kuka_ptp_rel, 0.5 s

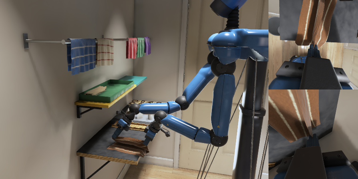R joints -24 30 61 1 -55 -142, 686 58 826, 53 25 -81, 13 92 37, 2. L joints -12 -7 114 10 -79 7, 471 94 826, 41 -26 -87, -14 -96 23, 2. Torso joints 667. Base. Camera 213 1439 1468, 24 -95 -22, -97 -25 2

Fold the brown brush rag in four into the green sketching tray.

R: PTP_REL {A1 -2.59, A2 4.03, A3 -9.69, A4 -5.89, A5 5.42, A6 6.85}
R: GRIP(0.0)
L: PTP_REL {A1 5.77, A2 1.84, A3 -3.90, A4 4.03, A5 -1.64, A6 -7.42}
L: GRIP(0.3)
